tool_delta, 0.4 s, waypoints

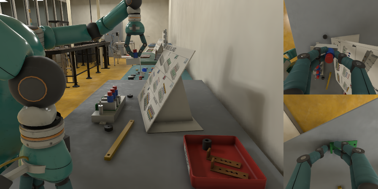R -159 296 305, -7 100 4, -90 -8 43, 14, tips 0 -16 146, 12 16 147, -12 15 147. L -30 93 1075, 1 100 0, 100 -1 -9, 13, tips 0 16 145, 12 -14 147, -12 -15 147. Base. Camera 317, 0 27 96, 100 2 0

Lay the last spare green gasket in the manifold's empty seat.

R500501499500500501486t500506499i500492499m500493499 L499500499499500500487t500489496i500511496m500510497 B500500500
